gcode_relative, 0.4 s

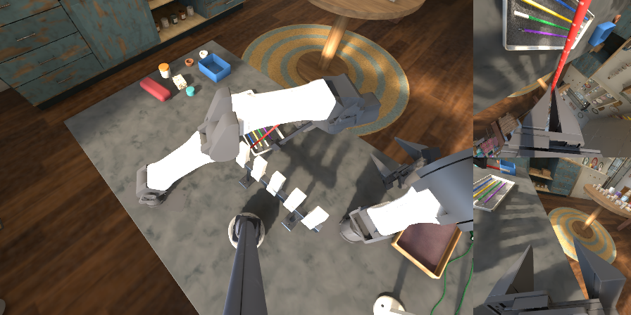R 280 -360 122, 84 42 -35, 55 -69 48, 75. L 343 -79 137, 75 21 -63, 44 56 70, 5. Camera -96 11 627, 47 8 -88, 17 -99 0

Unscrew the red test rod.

T1 G91 G1 X0.1 Y0.1 Z0.0
T2 G91 G1 X-0.2 Y-2.0 Z-15.9 A-2.0 B2.5 C-0.6 S38.0
